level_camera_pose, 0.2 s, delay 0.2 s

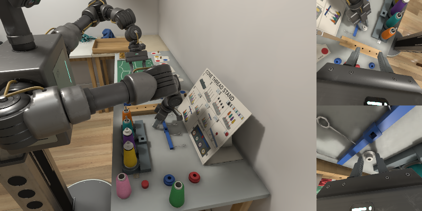R -7 653 771, -40 91 14, -34 0 -94, 36. L -98 432 900, 14 91 -40, -94 0 -33, 52. Base. Camera 675, 0 57 82, 100 -1 0
R498663443460591514466500406036 L476608475514591460406500467052 B500500500

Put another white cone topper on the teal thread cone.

R498663443460591514466500406000
